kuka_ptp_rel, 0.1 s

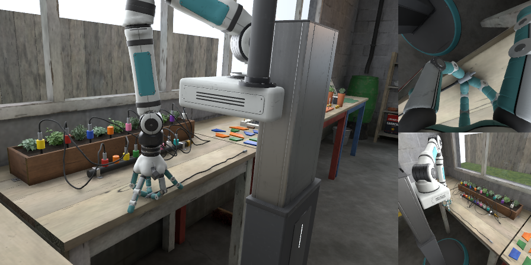R joints -47 57 131 -1 -8 47, 264 224 0, 0 0 -100, 100 2 0, 15, tips 0 -15 133, 113 -37 129, 9 13 133, -9 13 133, -109 -35 133. Torso joints 872. Base. Camera -383 826 455, 59 -77 -25, -78 -62 5

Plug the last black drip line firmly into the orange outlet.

GRIP(0.0)
